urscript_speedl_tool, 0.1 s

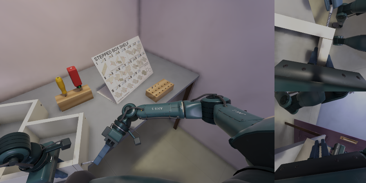R -142 496 180, -56 40 -72, 12 -83 -55, 8. L -261 517 150, 19 98 5, 23 1 -97, 18. Base. Head -22 42. Camera 582, 0 67 74, 100 0 0

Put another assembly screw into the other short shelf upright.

speedl(in_tool([-0.006, 0.001, 0.010, 0.00, 0.00, 0.00]), a=5) # right
rq_move(255) # right
speedl(in_tool([0.000, 0.000, 0.000, 0.00, 0.00, 0.00]), a=5) # left
rq_move(255) # left
set_base([0.000, 0.000, 0.00])
set_head([0.00, 0.00])
